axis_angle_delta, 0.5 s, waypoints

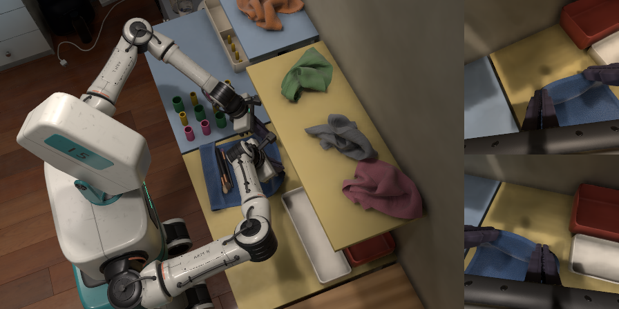R 540 60 71, 48 10 -87, 11 -99 -6, 3. L 551 183 66, 43 -23 -87, -37 -92 6, 4. Base. Camera 267 -600 1515, 9 46 -88, 93 -35 -9

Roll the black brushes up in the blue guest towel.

right position: 4.1 -0.6 -4.8; rotation: -0.95 -0.31 -0.06 3.4; gripper: 0.0
left position: 3.9 -0.6 -4.3; rotation: 0.83 -0.55 -0.03 3.7; gripper: 0.0
base: 0.0 0.0 0.0
